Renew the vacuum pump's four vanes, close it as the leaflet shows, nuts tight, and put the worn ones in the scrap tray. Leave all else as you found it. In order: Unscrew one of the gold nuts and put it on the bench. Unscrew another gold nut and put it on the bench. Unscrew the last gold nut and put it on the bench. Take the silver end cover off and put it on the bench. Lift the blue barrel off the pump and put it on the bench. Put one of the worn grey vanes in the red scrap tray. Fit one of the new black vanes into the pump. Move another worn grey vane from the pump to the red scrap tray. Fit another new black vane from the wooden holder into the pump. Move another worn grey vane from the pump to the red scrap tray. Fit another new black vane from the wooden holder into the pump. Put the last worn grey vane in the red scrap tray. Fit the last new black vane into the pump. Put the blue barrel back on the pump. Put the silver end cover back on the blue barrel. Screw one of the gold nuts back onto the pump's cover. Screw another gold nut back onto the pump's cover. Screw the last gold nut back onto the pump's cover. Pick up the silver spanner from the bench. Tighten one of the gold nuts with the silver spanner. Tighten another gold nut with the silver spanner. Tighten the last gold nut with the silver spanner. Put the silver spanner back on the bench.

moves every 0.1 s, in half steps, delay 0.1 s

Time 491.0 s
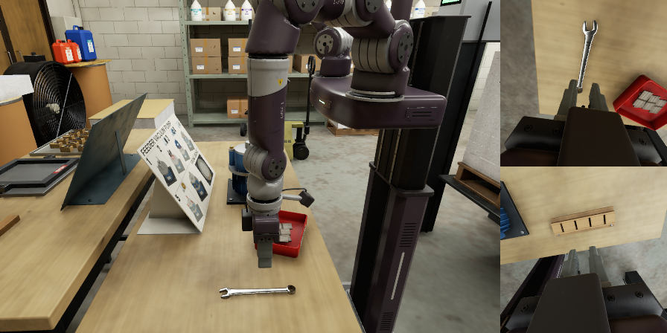C523 R518581576500600500498500600020e530455565 L507613378500600500496500600023e516487385

done
